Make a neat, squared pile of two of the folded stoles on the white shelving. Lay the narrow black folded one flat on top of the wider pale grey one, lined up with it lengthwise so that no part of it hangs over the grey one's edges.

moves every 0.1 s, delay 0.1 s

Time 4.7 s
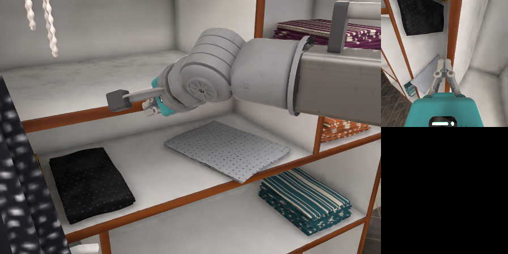C524 R481549381450553568469415543000e527524335

R500525500e500522500
R500525500e500522500
R500526500e500522500
R500526500e500522500
R500526500e500522500
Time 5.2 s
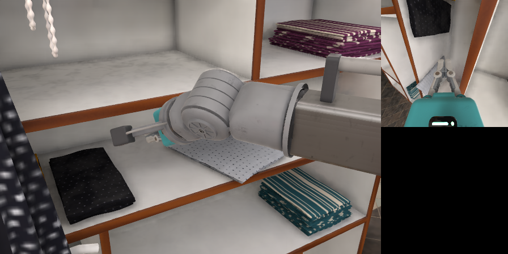C524 R481561381450553568469415543000e526537335

R500526500e500522500
R500526500e500522500
R500526500e500522500
R500525500e500522500
R500525500e500522500
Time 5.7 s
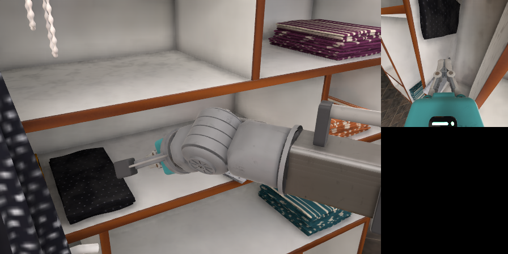C524 R481574381450553568469415543000e526549335

R500525500e500522500
R500526500e500522500
R500525500e500522500
R500523500e501522499
R500519500e501522498
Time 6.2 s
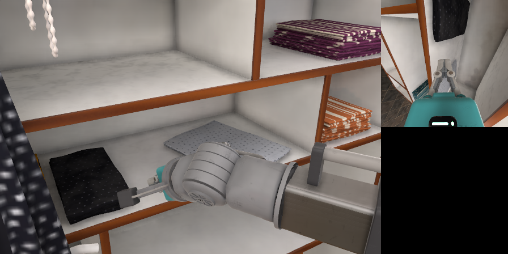C524 R481586381450553569469415543000e527562335

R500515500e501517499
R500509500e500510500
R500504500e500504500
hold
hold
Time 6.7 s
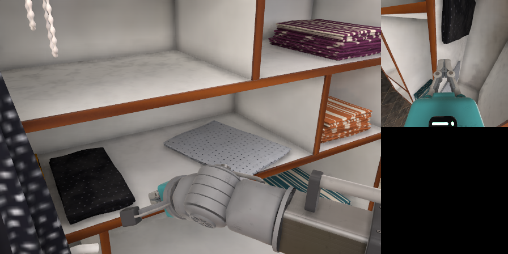C524 R481592381450552569470414542000e527567335

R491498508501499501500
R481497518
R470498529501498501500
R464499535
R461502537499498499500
